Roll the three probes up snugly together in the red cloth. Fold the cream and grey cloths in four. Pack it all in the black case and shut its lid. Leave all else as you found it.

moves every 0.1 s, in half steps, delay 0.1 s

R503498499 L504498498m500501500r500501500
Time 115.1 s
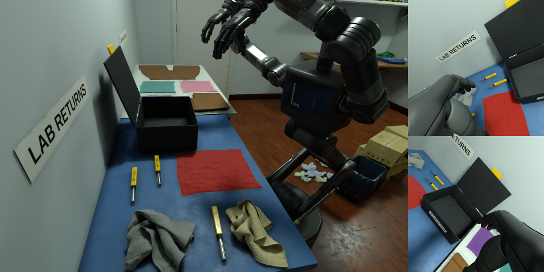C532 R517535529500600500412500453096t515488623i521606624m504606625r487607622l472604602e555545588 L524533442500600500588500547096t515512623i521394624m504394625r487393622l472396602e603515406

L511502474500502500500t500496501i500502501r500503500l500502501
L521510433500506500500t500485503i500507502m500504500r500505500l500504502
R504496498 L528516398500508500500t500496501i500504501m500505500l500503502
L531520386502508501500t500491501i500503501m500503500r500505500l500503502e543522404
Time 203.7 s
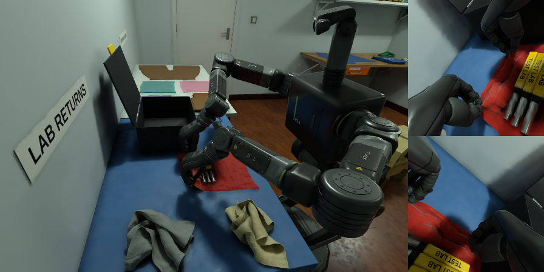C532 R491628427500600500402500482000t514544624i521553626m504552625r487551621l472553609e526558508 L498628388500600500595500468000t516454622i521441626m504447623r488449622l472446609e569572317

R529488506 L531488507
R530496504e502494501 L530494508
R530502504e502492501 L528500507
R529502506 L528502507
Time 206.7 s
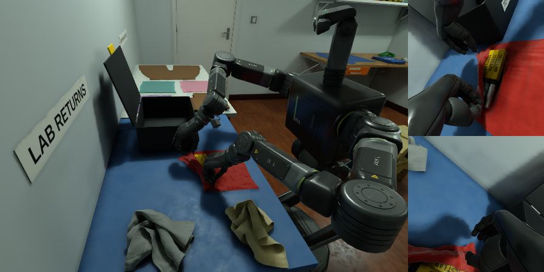C532 R488624423500600502402500481031t515524624i521570625m504571625r487571622l472573609e525557504 L517631393500600500586500449000t516453622i522441626m504447624r488449622l473447609e577573311

R491516515508500502500t500501500i499500500m501500500r500499500 L508510491500510500500
R494520515509500501500t500505499i500497500m500498500l500498500 L506508494500504500500
R496526514509500501500t500497500i500501500 L507506497
R495526513508500502500i501500500 L505506499
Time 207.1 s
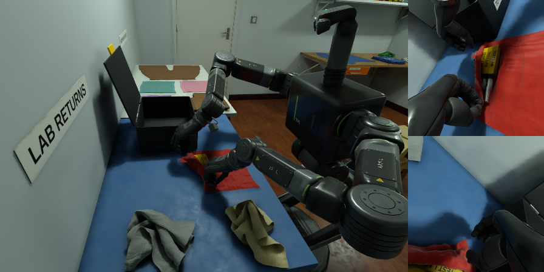C532 R486627426498600507402500481027t515528624i521569625m504570625r487570622l473572609e525557503 L519634391500600500583500444000t516453622i522441626m504447624r488449622l473447609e579574310

R497518510t500497501i500501500 L505502499
hold
hold
L502498501
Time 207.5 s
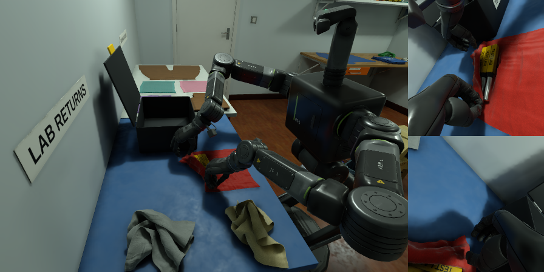C532 R485632429497599512402500481028t515525624i521569625m504568625r487569622l472571609e525559502 L519635390500600500583500444000t516453622i522441626m504447624r488449622l473447609e580575309

hold
R502500501498500499500t500501500i500499500m500499500r500499500l500499500
R504502498494500499500
R505506496489500498500t500501500m501500500r500498500l500499500
R503508495485500498500t500507499i500497500m500499500
R502510497488500497500t500502500i500499500m500500501
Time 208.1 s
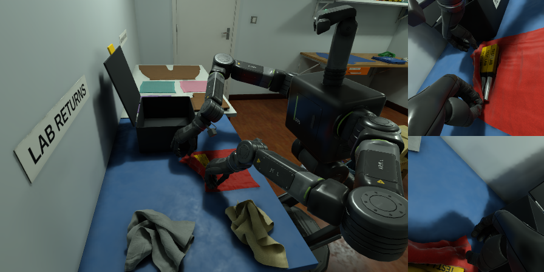C532 R486633428498600508402500481026t515526624i521568625m504568625r487568622l472570609e525560503 L519635390500600500583500444000t516453622i522441626m504447624r488449622l473447609e580575309

R503510499t500499500m500499500
R503514499t500497500m500499500
R503516499
R502514501
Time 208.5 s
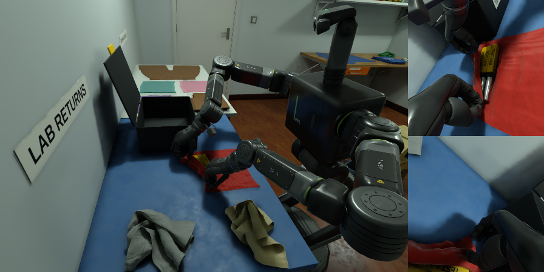C532 R486635427500600503402500481024t515528624i521566625m504567625r487567622l472570609e525562505 L519635390500600500583500444000t516453622i522441626m504447624r488449622l473447609e580575309

R502506501
hold
hold
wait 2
R502502501
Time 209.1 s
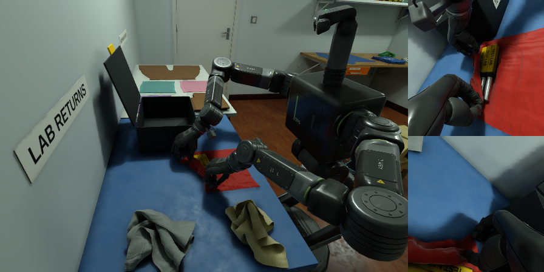C532 R486637427500600503402500481024t515527624i521567625m504566625r487567622l472570609e524564505 L519635390500600500583500444000t516453622i522441626m504447624r488449622l473447609e580575309

R502504501
R502504501
R501504503
R501504503
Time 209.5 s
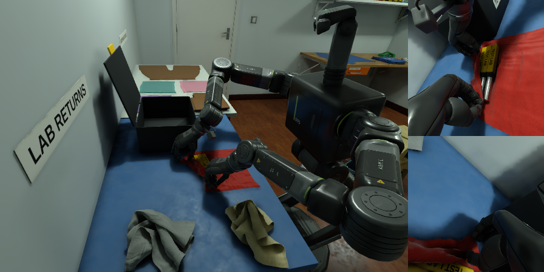C532 R486638427500600503402500481024t515527624i521566625m504566625r487567622l472570609e524564505 L519635390500600500583500444000t516453622i522441626m504447624r488449622l473447609e580575309

R501506503
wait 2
R502506501500500500500
hold
R503504502t500501501
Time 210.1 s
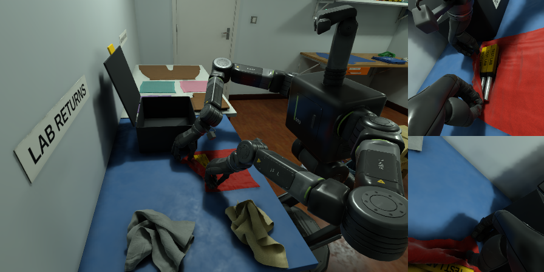C532 R486638427499600503402500481025t515527624i521566625m504566625r487567622l472570609e524565505 L519635390500600500583500444000t516453622i522441626m504447624r488449622l473447609e580575309

Ri500501501
hold
R501506503
Rt501502500i500499500m500499500r500499500l500498500
R501504503
Rt501503499i501498500m500498500r500498500l501498500
Rt501503499
Rt501503500i500498500r500498500l500499500
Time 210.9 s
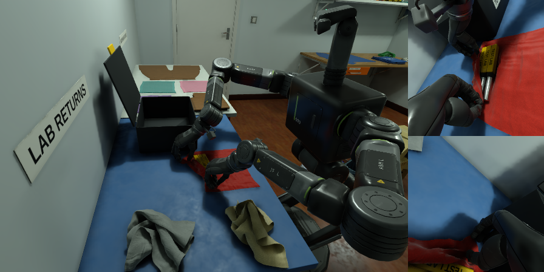C532 R486638427499600503402500481021t515529625i521565626m504565625r487566622l472567609e524565505 L519635390500600500583500444000t516453622i522441626m504447624r488449622l473447609e580575309

Rt500504499i500497499r500494500l500494500
Rt500509497i499495498m500498499r500494500
Rt501512497i499493498m500497499r500495500l500495500
Rm500497499
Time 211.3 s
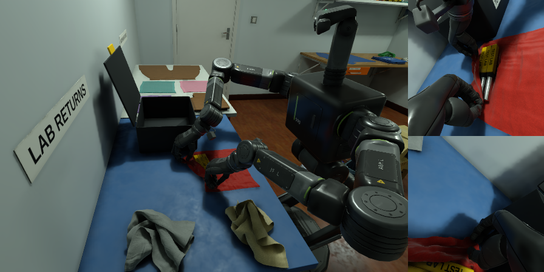C532 R486638427499600503402500481011t516536623i521560624m504563625r487560622l472562609e524565505 L519635390500600500583500444000t516453622i522441626m504447624r488449622l473447609e580575309

Rt501511497i500494499m500496499
R503502502r500499500l500498500
Rt500502500i500498500m500498500r500498500
R503504502t499497501i500500501r500497500l500497500
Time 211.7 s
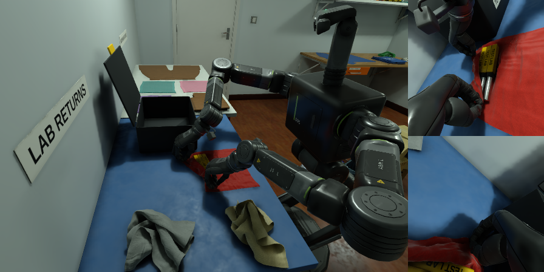C532 R486639427499600503402500481000t516545621i521556623m504559624r487558622l472560609e524565505 L519635390500600500583500444000t516453622i522441626m504447624r488449622l473447609e580575309

Rt499496502m500500501
Rt500496502i500501501r500498500l500498500
Rt500496501r500501500l501500500
Rt500494501i501504501m500501500r500504500l500504500
Rt499492501i501506501m500502500r500506500l500506500
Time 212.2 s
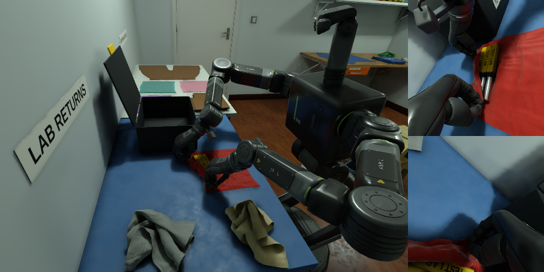C532 R486638427499600503402499481002t516540623i520555624m504559625r487556622l473557609e524565505 L519635390500600500583500444000t516453622i522441626m504447624r488449622l473447609e580575309

Rt499492502r500505500l500506500
R502504501t499492502i500507502m500501501
Rt500494502i500505502m500500501r500501500l500501500
R503504502l500499500
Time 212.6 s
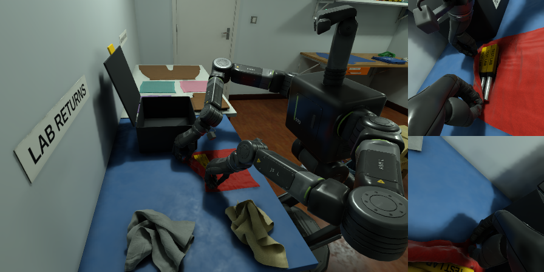C532 R486638427499600503402499481009t515536623i521558625m504561625r487561622l472564609e524565505 L519635390500600500583500444000t516453622i522441626m504447624r488449622l473447609e580575309

R503504502t500497501i500502501m500499500r500498500
Rt501503499i500499500m500498499r500494500l500494500
Rt501510497i500496498m500496498r500494500l500494500
Rt502514496i500494498
R503502502t501512496i500494498m500497499
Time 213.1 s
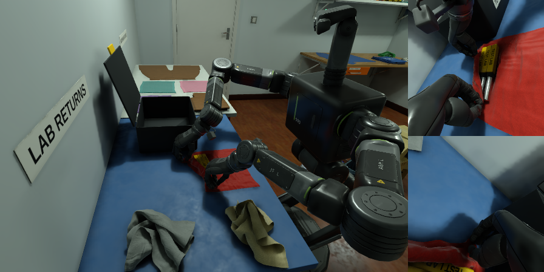C532 R486638427499600503402499481004t516539623i521557624m504559625r487557622l472559609e524565505 L519635390500600500583500444000t516453622i522441626m504447624r488449622l473447609e580575309

Rt501510496i500495498m500497499
R503502502t501510496i499494498m500497499r500499500l500499500
Ri499493498
R502504501r500498500l500499500
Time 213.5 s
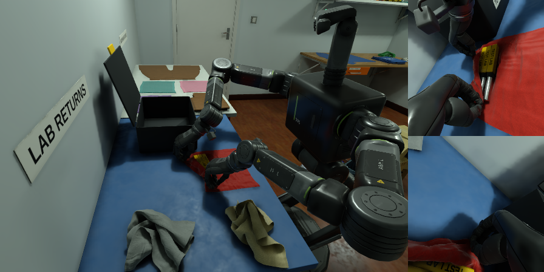C532 R486639427499600503402500481000t515547621i520555624m504555623r487555622l472556609e524565505 L519635390500600500583500444000t516453622i522441626m504447624r488449622l473447609e580575309

Rt502508497m500498500l500499500
Rl500498500
Rt502510496i500493498r500499500
Ri500492498m500498500r500499500
Rt502511495m500498499
R503504502i499492497m500497499r500499500l500499500
R503504502t502512495i499491497r500499500
hold
Rr500499500
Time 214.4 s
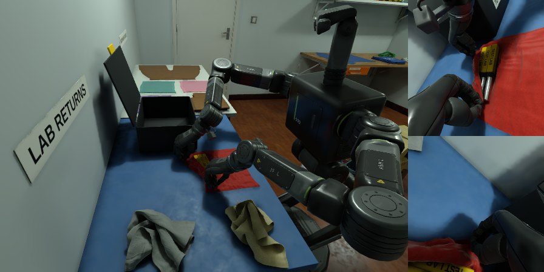C532 R486638427499600503402499481000t514546621i520554625m504552623r487551622l472553609e524565505 L519635390500600500583500444000t516453622i522441626m504447624r488449622l473447609e580575309

Rt503512495l501499500
Rr500499500
Rm501498499
hold
R502496501500500500500
R502492501498500499500
R500486500i500490496
R500480500497500498500t502512495
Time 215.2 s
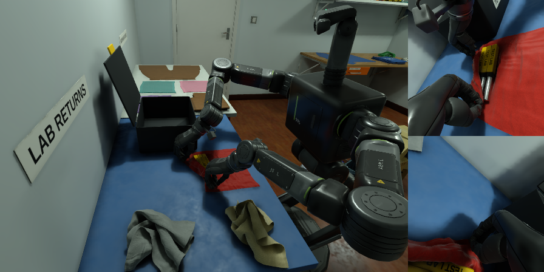C532 R486638427499600502402500481000t515547621i520555625m505551623r487550622l473552609e524565505 L519635390500600500583500444000t516453622i522441626m504447624r488449622l473447609e580575309

R501478498
R501478498
R499482497498500499500t500492503i499500500m499503502r500498500
Rt500496503i499496500m499499502r500501500l500498500
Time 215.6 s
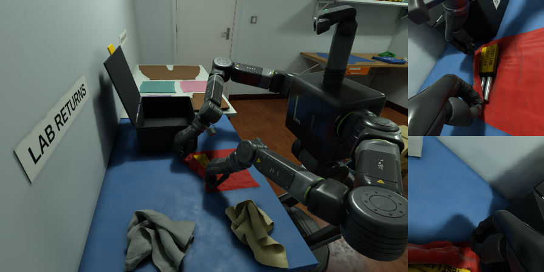C532 R486635426500600501402500481000t515547621i522554625m505552623r487550622l473552609e525563506 L519635390500600500583500444000t516453622i522441626m504447624r488449622l473447609e580575309

Rt500496502i500498500m500503501r500501500l500501500
Rt501507497i500495498m500499499l500501500
R499492497t501507497r500501500l500502500
R496480491t501501499i500499499m500501500r500503500l500503500
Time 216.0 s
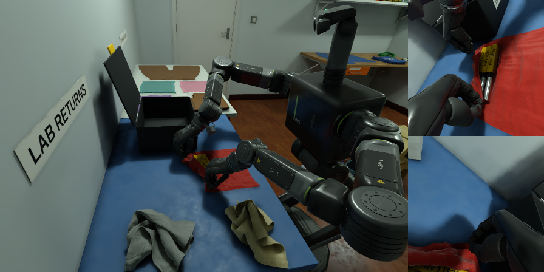C532 R485633426501600500402501481000t515543624i521553625m504553624r487551622l473553609e525563506 L519635390500600500583500444000t516453622i522441626m504447624r488449622l473447609e580575309

R493470484t500492501i500504500m500505501r500508500l500507500
R491468483t500490501i500506500m500506501r500508500
R494474487t500492501l500506500
hold
